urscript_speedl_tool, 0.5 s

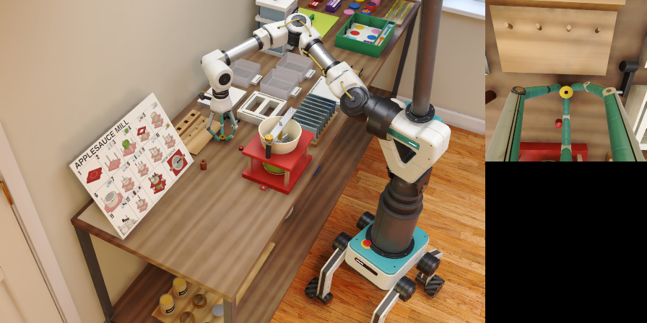R -73 1325 1537, 1 100 0, 83 -1 55, 23, tips 0 -19 199, 16 9 199, -15 9 199. Base. Camera 2119, 0 69 73, 100 0 0

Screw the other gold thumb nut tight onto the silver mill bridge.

speedl(in_tool([-0.005, 0.006, -0.079, 0.00, 0.00, -0.27]), a=5)
rq_move(242)
set_thumb([0.000, 0.000, 0.000])
set_index([0.000, 0.000, 0.000])
set_middle([0.000, 0.000, 0.000])
set_base([0.000, 0.000, 0.000])
